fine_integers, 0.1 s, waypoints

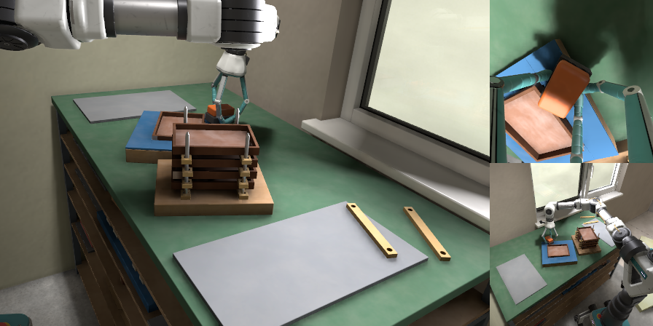R 419 -622 856, 4 12 -99, -90 -43 -9, 37, tips 0 -40 199, 6 17 194, -5 17 194. Base. Camera -738 -484 1290, 88 -17 -44, -15 -99 8
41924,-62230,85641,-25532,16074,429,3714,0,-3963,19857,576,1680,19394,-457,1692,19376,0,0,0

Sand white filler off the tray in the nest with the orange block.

40079,-63564,85670,-25604,16043,405,2290,0,-426,19003,-573,-363,18626,539,-488,18588,-2,-2,0
